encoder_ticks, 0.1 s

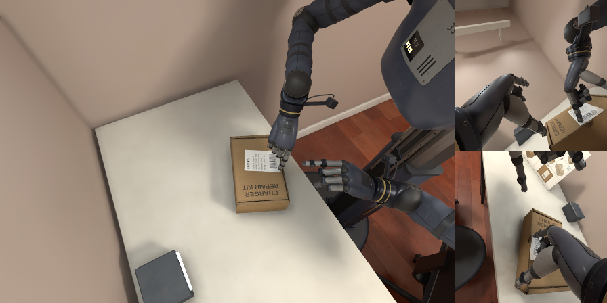R joints 36 31 -76 117 40 -63 4, 332 9 94, -3 -9 -100, 27 96 -9, 72, tips 15 -12 123, 15 106 124, 7 44 75, -10 40 66, -21 39 60. L joints -37 46 -45 127 -115 -54 121, 292 143 196, 85 -20 -49, -48 10 -87, 72, tips 15 12 123, 15 -106 124, 6 -44 74, -10 -41 66, -21 -39 60. Torso joints 874. Base. Camera 512 423 776, 0 -52 -85, -100 1 0
2455,2401,1184,3376,2505,1332,2095,72,15,-12,123,15,106,124,7,44,75,-10,40,66,-21,39,60,1632,2577,1541,3490,736,1431,3427,72,15,12,123,15,-106,124,6,-44,74,-10,-41,66,-21,-39,60,874,0,0,2048

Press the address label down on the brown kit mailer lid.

2446,2398,1179,3360,2497,1348,2088,72,15,-12,123,15,106,124,6,44,75,-10,40,67,-21,39,60,1633,2577,1542,3489,737,1431,3428,72,15,12,123,15,-106,124,6,-43,74,-10,-41,66,-21,-39,60,874,0,0,2048
